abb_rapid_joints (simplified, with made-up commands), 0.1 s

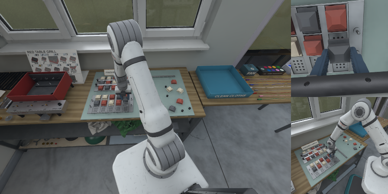R joints -1 42 112 0 26 24, 551 5 74, 0 0 -100, -40 -92 0, 39. Torso joints 549. Base. Head -27 52. Camera -9 116 793, 55 -28 -79, -46 -89 0
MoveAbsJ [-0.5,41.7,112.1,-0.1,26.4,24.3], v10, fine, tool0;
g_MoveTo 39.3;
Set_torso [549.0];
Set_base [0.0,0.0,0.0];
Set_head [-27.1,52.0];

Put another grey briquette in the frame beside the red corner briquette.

MoveAbsJ [-0.9,41.8,111.9,-0.4,26.6,25.9], v30, fine, tool0;
g_MoveTo 31.2;
Set_base [-0.1,0.0,0.0];
